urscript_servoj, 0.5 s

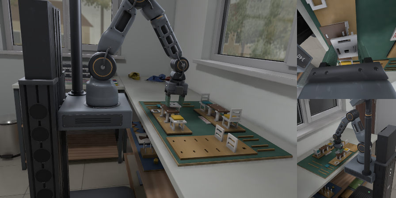R joints 0 19 129 0 35 -90, 395 0 101, -5 0 -100, 100 0 -5, 55. Torso joints 465. Base. Camera 49 -905 372, 23 94 -26, 97 -22 6
servoj([-0.0006, 0.3237, 2.2560, -0.0034, 0.6082, -1.5626])
rq_move(106)
set_torso([0.465])
set_base([0.000, 0.000, 0.0000])

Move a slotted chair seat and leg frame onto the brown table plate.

servoj([0.0032, 0.3223, 2.2835, -0.0091, 0.5815, -1.5621])
rq_move(133)
